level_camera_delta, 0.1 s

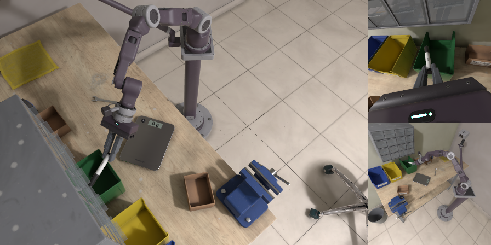R -243 914 373, -36 68 -64, -86 1 50, 15. Camera 1092, 1 87 48, 100 -2 0

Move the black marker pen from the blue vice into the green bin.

R463521488498515493494
